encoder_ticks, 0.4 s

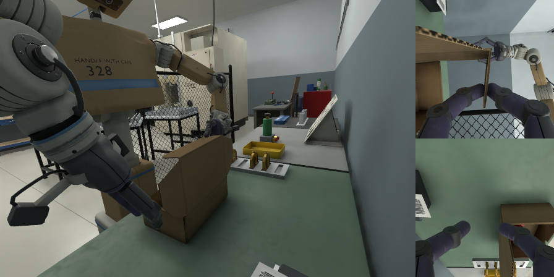R joints 90 21 -120 46 -52 42 -53, 521 -234 191, 0 42 -91, -100 0 0, 34, tips 0 -26 146, 0 25 147. L joints 53 44 -116 87 41 29 -118, 398 96 220, 35 -94 1, -2 0 100, 0, tips 0 9 145, 0 -5 146. Torso joints 678. Base. Camera 766 -368 377, -60 76 -26, 79 60 -8
3077,2291,684,2570,1458,2521,1444,34,0,-26,146,0,25,147,2649,2546,728,3036,2519,2380,705,0,0,9,145,0,-5,146,678,0,0,2048

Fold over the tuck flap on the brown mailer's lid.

3077,2291,684,2571,1458,2520,1444,35,0,-26,146,0,25,146,2691,2585,734,3111,2440,2340,814,0,0,-9,136,0,11,137,678,0,0,2048
